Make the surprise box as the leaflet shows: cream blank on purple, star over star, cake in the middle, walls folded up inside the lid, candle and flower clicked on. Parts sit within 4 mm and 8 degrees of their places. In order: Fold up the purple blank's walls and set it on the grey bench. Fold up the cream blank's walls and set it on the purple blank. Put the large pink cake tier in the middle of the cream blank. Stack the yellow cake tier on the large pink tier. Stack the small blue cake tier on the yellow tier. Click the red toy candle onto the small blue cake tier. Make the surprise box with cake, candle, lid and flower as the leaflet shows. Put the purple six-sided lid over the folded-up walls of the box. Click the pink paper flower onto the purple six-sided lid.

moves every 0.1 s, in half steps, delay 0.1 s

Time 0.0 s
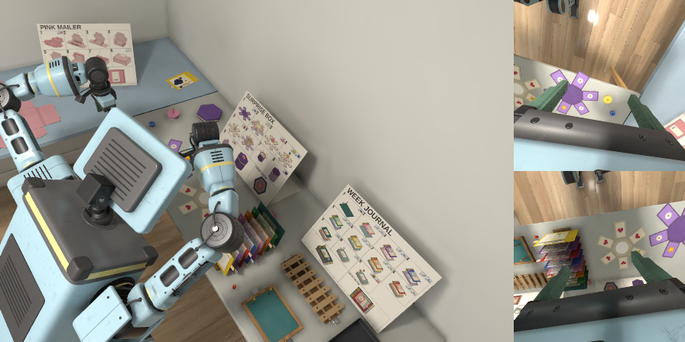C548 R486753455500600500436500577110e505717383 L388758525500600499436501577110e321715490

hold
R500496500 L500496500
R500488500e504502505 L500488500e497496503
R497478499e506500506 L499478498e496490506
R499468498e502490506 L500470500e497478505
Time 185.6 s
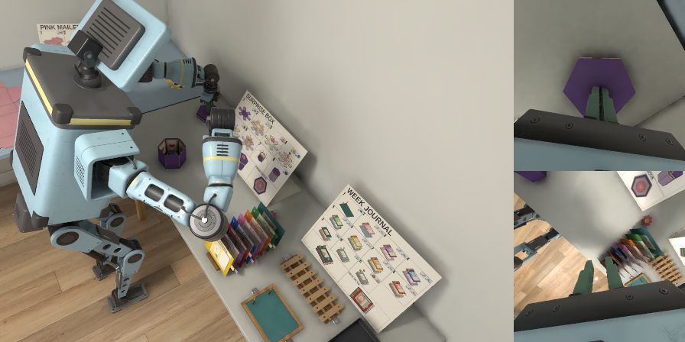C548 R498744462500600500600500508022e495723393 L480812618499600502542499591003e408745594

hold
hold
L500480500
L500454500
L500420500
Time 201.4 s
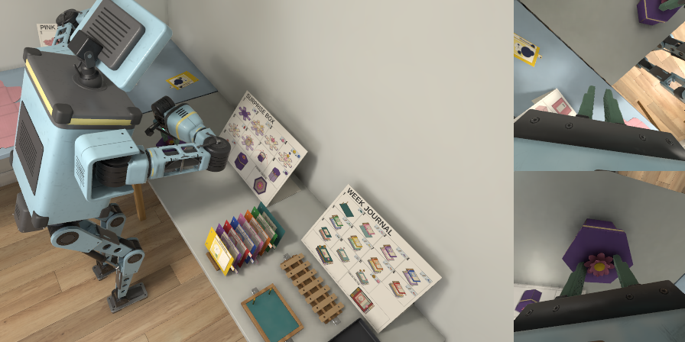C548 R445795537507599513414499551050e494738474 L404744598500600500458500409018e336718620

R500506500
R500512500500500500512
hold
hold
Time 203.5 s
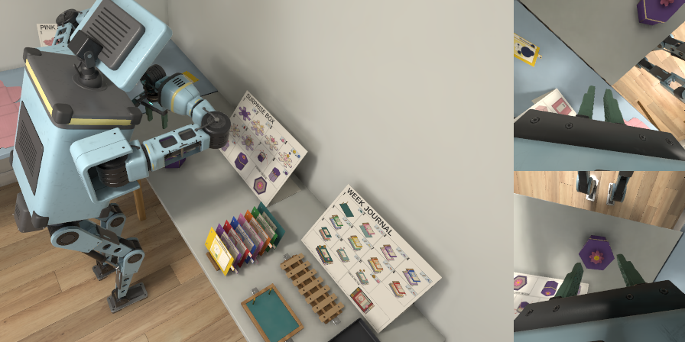C548 R434761529500600500414500551062e493716480 L404744598500600500458500409018e336718620

hold
hold
hold
hold
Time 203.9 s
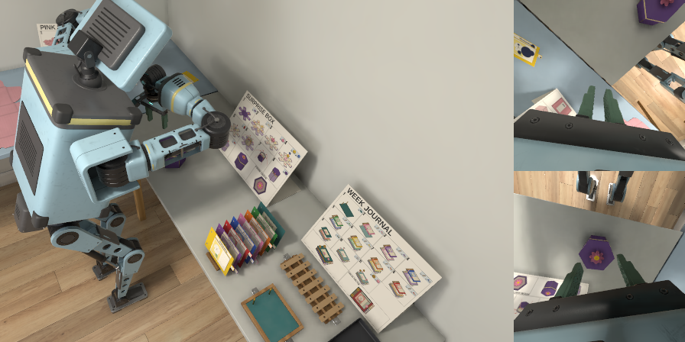C548 R434761529500600500414500551062e493716480 L404744598500600500458500409018e336718620

hold
hold
hold
hold
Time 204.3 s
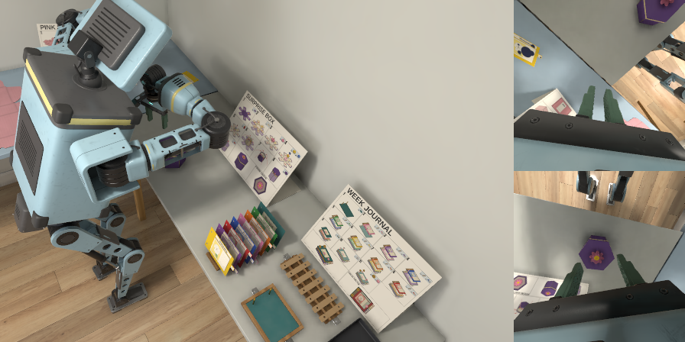C548 R434761529500600500414500551062e493716480 L404744598500600500458500409018e336718620

done
